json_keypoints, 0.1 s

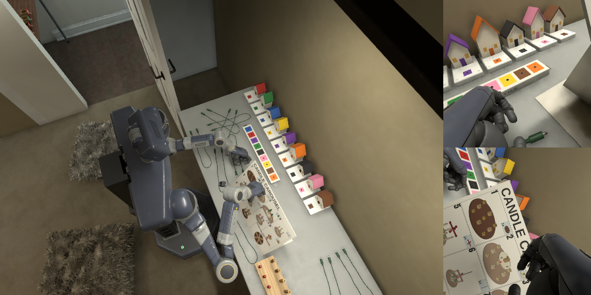R 421 -221 263, 17 -30 -94, 86 50 -1, 12, tips 17 28 106, 17 66 108, 6 44 74, -10 40 66, -21 39 60. L 468 34 53, -9 -46 -88, -98 20 0, 11, tips 17 -28 106, 17 -66 108, 6 -44 74, -10 -40 66, -21 -39 60. Base. Camera 155 -547 1607, 14 42 -89, 93 -37 -3
{"right": {"points": [400.7, -185.0, 375.5, 407.3, -229.0, 263.0, 434.6, -213.1, 262.8], "thumb": [17.4, 28.1, 106.1], "index": [17.4, 65.5, 108.0], "middle": [6.0, 43.8, 74.3], "ring": [-9.8, 40.2, 66.1], "little": [-21.2, 39.0, 59.6]}, "left": {"points": [478.8, 88.5, 158.8, 452.1, 36.8, 52.7, 483.0, 30.6, 52.7], "thumb": [17.3, -28.1, 106.2], "index": [17.4, -65.5, 108.0], "middle": [6.0, -43.7, 74.3], "ring": [-10.0, -40.3, 66.3], "little": [-21.3, -38.9, 59.7]}, "base": [0.0, 0.0, 0.000]}

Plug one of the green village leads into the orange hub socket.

{"right": {"points": [400.2, -184.9, 375.6, 407.0, -229.0, 263.1, 434.4, -213.0, 263.0], "thumb": [16.8, 28.0, 106.3], "index": [17.2, 65.6, 108.0], "middle": [5.9, 43.8, 74.5], "ring": [-9.9, 39.5, 65.9], "little": [-20.9, 39.1, 60.1]}, "left": {"points": [474.3, 73.6, 126.6, 448.0, 21.6, 20.5, 479.0, 15.6, 20.4], "thumb": [16.7, -28.0, 106.3], "index": [17.2, -65.6, 108.0], "middle": [6.0, -43.7, 74.5], "ring": [-10.1, -39.7, 66.0], "little": [-20.7, -38.8, 59.3]}, "base": [0.1, 0.0, 0.000]}
